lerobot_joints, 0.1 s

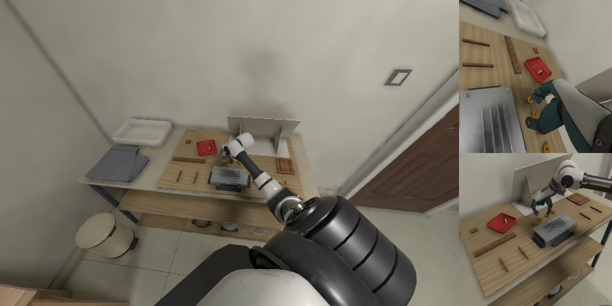R joints 15 29 85 29 -64 -2, 519 -421 108, 0 0 -100, 100 -2 0, 38, tips 15 20 125, 24 74 126, 6 73 125, -10 40 66, -21 39 60. Torso joints 456. Base. Head -39 45. Camera 53 -59 760, 55 -44 -71, -63 -78 0
{"j1.pos": 15.1, "j2.pos": 28.6, "j3.pos": 85.0, "j4.pos": 28.8, "j5.pos": -63.6, "j6.pos": -1.7, "grip.pos": 40, "thumb_x.pos": 15.1, "thumb_y.pos": 20.3, "thumb_z.pos": 124.6, "index_x.pos": 24.1, "index_y.pos": 73.8, "index_z.pos": 125.7, "middle_x.pos": 6.5, "middle_y.pos": 73.5, "middle_z.pos": 125.5, "ring_x.pos": -9.9, "ring_y.pos": 40.3, "ring_z.pos": 66.5, "little_x.pos": -21.4, "little_y.pos": 39.2, "little_z.pos": 59.9, "t1.pos": 455.8, "forward.pos": 0.0, "left.pos": 0.0, "turn_left.pos": 0.0, "pan.pos": -39.0, "tilt.pos": 45.4}

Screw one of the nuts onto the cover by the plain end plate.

{"j1.pos": 16.5, "j2.pos": 29.8, "j3.pos": 82.5, "j4.pos": 32.1, "j5.pos": -62.9, "j6.pos": -5.4, "grip.pos": 39, "thumb_x.pos": 15.1, "thumb_y.pos": 20.4, "thumb_z.pos": 123.8, "index_x.pos": 23.5, "index_y.pos": 74.0, "index_z.pos": 125.2, "middle_x.pos": 6.5, "middle_y.pos": 73.0, "middle_z.pos": 125.9, "ring_x.pos": -9.9, "ring_y.pos": 40.3, "ring_z.pos": 66.6, "little_x.pos": -21.2, "little_y.pos": 39.2, "little_z.pos": 60.0, "t1.pos": 455.8, "forward.pos": 0.2, "left.pos": 0.3, "turn_left.pos": 0.0, "pan.pos": -39.0, "tilt.pos": 45.4}
